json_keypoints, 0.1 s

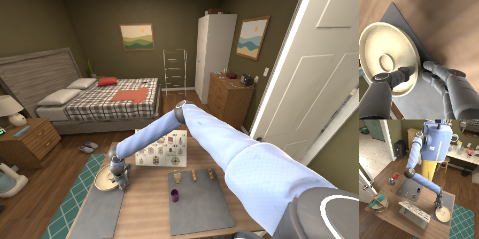R 757 112 42, 29 17 -94, -82 -46 -34, 18, tips 0 -21 177, 15 19 178, -15 19 178. Head -26 34. Camera 122 -58 917, 75 -35 -56, -43 -90 -1
{"arm": {"points": [721.7, 92.3, 155.4, 772.6, 120.9, 48.9, 741.4, 103.7, 36.1], "thumb": [0.0, -21.1, 177.0], "index": [15.2, 19.2, 177.9], "middle": [-15.2, 19.2, 178.1]}, "head": [-0.446, 0.596]}

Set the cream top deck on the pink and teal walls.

{"arm": {"points": [721.5, 92.3, 155.6, 771.3, 120.4, 48.7, 742.4, 104.4, 36.8], "thumb": [0.0, -18.1, 177.0], "index": [15.2, 16.8, 177.9], "middle": [-15.2, 16.7, 178.1]}}
